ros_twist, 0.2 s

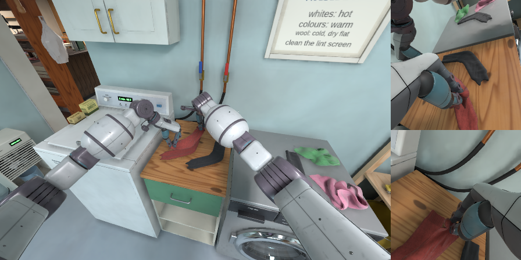R 923 92 966, 0 0 -100, 100 -5 0, 0, tips 21 46 154, 31 63 155, 6 62 154. L 740 222 970, 1 0 -100, -46 89 0, 0, tips 21 -46 154, 32 -63 155, 6 -61 153. Base. Head 9 37. Camera 162 13 1520, 79 12 -61, 15 -99 0

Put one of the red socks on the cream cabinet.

right_twist: {linear: {x: -0.049, y: -0.055, z: -0.012}, angular: {x: 0.00, y: 0.00, z: 0.00}}
right_gripper: {position: 0.000}
right_thumb: {thumb_x: 0.000, thumb_y: 0.000, thumb_z: 0.000}
right_index: {index_x: 0.000, index_y: 0.000, index_z: 0.000}
right_middle: {middle_x: 0.000, middle_y: 0.000, middle_z: 0.000}
left_twist: {linear: {x: -0.050, y: -0.062, z: -0.016}, angular: {x: 0.00, y: 0.00, z: 0.00}}
left_gripper: {position: 0.000}
left_thumb: {thumb_x: 0.000, thumb_y: 0.000, thumb_z: 0.000}
left_index: {index_x: 0.000, index_y: 0.000, index_z: 0.000}
left_middle: {middle_x: 0.000, middle_y: 0.000, middle_z: 0.000}
cmd_vel: {linear: {x: 0.000, y: 0.000}, angular: {z: 0.00}}
head: {pan: 0.00, tilt: 0.00}
